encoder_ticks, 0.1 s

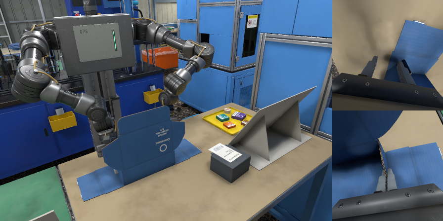R joints 75 11 -120 92 -48 -46 -18, 550 -88 29, 52 3 -85, 6 -100 0, 2. L joints 70 36 -106 108 -55 -27 67, 438 195 31, 12 -16 -98, 99 6 11, 54. Torso joints 834. Base. Camera 1286 -210 633, -81 39 -43, 45 89 -4
2903,2172,683,3091,1507,1525,1838,2,2840,2453,839,3272,1418,1744,2811,54,834,0,0,2048

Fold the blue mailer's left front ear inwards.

2893,2171,672,3084,1531,1512,1825,0,2849,2403,850,3211,1408,1773,2812,54,833,0,0,2048
